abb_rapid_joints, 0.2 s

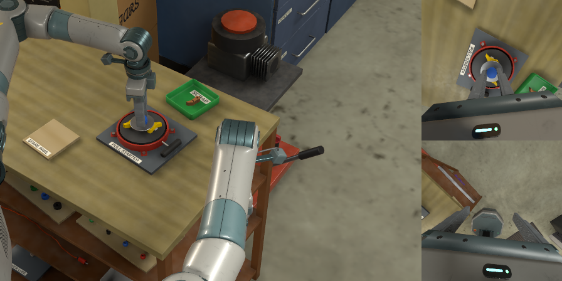R joints 107 13 -88 85 -74 97 -106, 602 11 262, 0 0 -100, 0 -100 0, 128. L joints -26 92 22 113 90 -86 -168, 433 562 75, 0 0 -100, 21 98 0, 31. Torso joints 683. Base. Camera 436 -829 1382, 10 70 -71, 99 -13 1
T_ROB_R: MoveAbsJ [107.1,12.8,-88.1,85.5,-73.8,96.8,-106.1], vmax, fine, tool0;
T_ROB_R: g_MoveTo 128.0;
T_ROB_L: MoveAbsJ [-25.7,91.9,22.2,113.4,89.9,-86.0,-168.0], vmax, fine, tool0;
T_ROB_L: g_MoveTo 30.6;
Set_torso [682.5];
Set_base [0.0,0.0,0.0];

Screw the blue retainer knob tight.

T_ROB_L: MoveAbsJ [-25.8,92.1,22.2,113.3,90.0,-85.8,-168.4], vmax, fine, tool0;
T_ROB_L: g_MoveTo 19.1;
Set_base [0.0,0.1,0.0];
